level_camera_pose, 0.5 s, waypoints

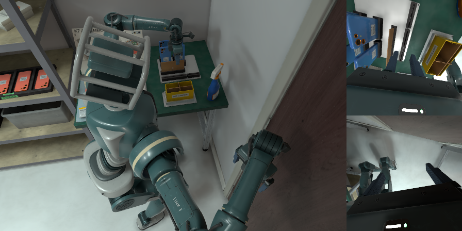R 229 746 290, 0 100 0, 54 0 -84, 110. L -4 864 995, 1 100 0, 15 0 -99, 32. Base. Camera 1739, -2 81 58, 100 3 0
R557686322500600500554500416110 L499716499501600500515500401032 B500500500

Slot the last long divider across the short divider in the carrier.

L497716511501600500515500401032
